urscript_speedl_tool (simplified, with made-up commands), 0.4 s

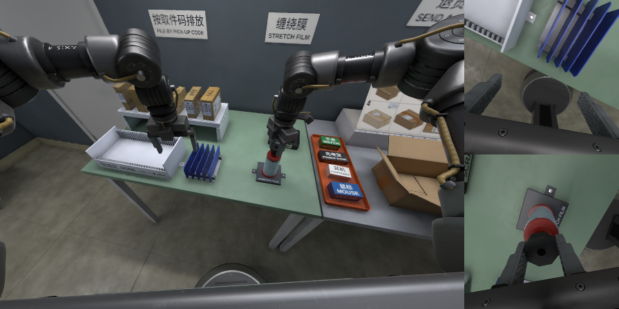R 169 432 419, 0 100 0, 36 0 -93, 40. L -190 385 375, 0 100 0, 100 0 5, 110. Base. Camera 597, 0 74 67, 100 0 0

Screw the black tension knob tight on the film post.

right: speedl(in_tool([0.002, 0.001, 0.001, 0.01, -0.02, 2.24]), a=5)
right: rq_move(188)
left: speedl(in_tool([0.000, 0.000, 0.000, 0.00, 0.00, 0.00]), a=5)
left: rq_move(0)
set_base([0.000, 0.000, 0.000])
